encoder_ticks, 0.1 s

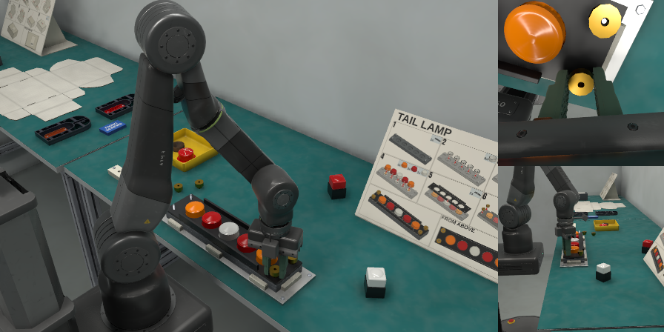R joints 25 25 120 0 35 -47, 308 -185 56, 0 0 -100, 39 -92 0, 24. Torso joints 410. Base. Camera -335 -735 902, 60 58 -55, 69 -73 -2
2327,2329,3413,2047,2448,1512,24,410,0,0,2048

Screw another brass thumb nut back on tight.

2328,2328,3414,2047,2449,1829,0,411,0,0,2048
